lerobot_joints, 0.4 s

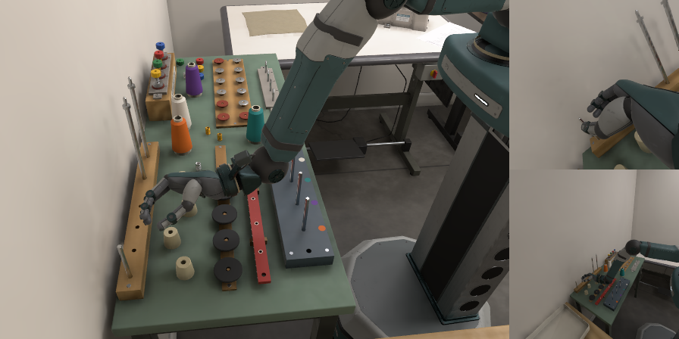R joints -12 74 84 -58 83, 775 193 972, 63 75 -21, 77 -64 0, 21, tips 15 29 124, 22 65 126, 4 65 126. Torso joints 772. Base. Camera 669 683 1513, -11 -74 -67, -99 14 0
{"j1.pos": -12.3, "j2.pos": 73.8, "j3.pos": 83.6, "j4.pos": -57.7, "j5.pos": 82.8, "grip.pos": 22, "thumb_x.pos": 15.4, "thumb_y.pos": 28.7, "thumb_z.pos": 124.4, "index_x.pos": 21.6, "index_y.pos": 64.8, "index_z.pos": 125.7, "middle_x.pos": 4.0, "middle_y.pos": 64.6, "middle_z.pos": 125.6, "t1.pos": 772.4, "forward.pos": 0.0, "left.pos": 0.0, "turn_left.pos": 0.0}

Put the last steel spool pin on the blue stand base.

{"j1.pos": -13.5, "j2.pos": 83.9, "j3.pos": 64.5, "j4.pos": -48.8, "j5.pos": 82.9, "grip.pos": 21, "thumb_x.pos": 15.5, "thumb_y.pos": 28.6, "thumb_z.pos": 124.5, "index_x.pos": 21.6, "index_y.pos": 64.8, "index_z.pos": 125.7, "middle_x.pos": 4.0, "middle_y.pos": 64.5, "middle_z.pos": 125.6, "t1.pos": 772.4, "forward.pos": 0.2, "left.pos": 0.0, "turn_left.pos": 0.0}
